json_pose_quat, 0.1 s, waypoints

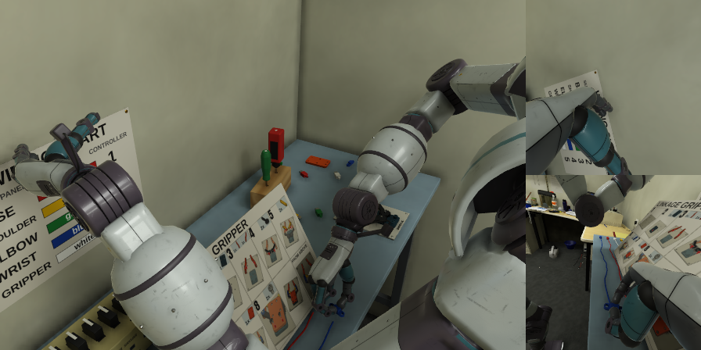R 340 -51 29, -29 18 -94, 42 90 4, 0, tips 24 42 133, 27 70 135, 9 55 80. L 781 248 496, 64 -77 9, -72 -55 43, 119, tips 21 14 152, 30 -130 154, 6 -130 154. Base. Camera 83 677 868, 45 -72 -52, -85 -53 0
{"right": {"position": [0.340, -0.051, 0.029], "rotation": [0.165, -0.211, -0.962, -0.057], "gripper": 0.000, "thumb": [0.024, 0.042, 0.133], "index": [0.027, 0.070, 0.135], "middle": [0.009, 0.055, 0.080]}, "left": {"position": [0.781, 0.248, 0.496], "rotation": [0.453, 0.659, -0.145, 0.583], "gripper": 0.119, "thumb": [0.021, 0.014, 0.152], "index": [0.030, -0.130, 0.154], "middle": [0.006, -0.130, 0.154]}, "base": [0.000, 0.000, 0.000]}

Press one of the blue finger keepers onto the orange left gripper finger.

{"right": {"position": [0.361, -0.157, 0.060], "rotation": [0.167, -0.212, -0.961, -0.056], "thumb": [0.025, 0.046, 0.131], "index": [0.028, 0.064, 0.132], "middle": [0.009, 0.055, 0.079]}, "left": {"position": [0.781, 0.247, 0.497], "thumb": [0.021, 0.013, 0.152]}, "base": [-0.001, 0.000, 0.000]}
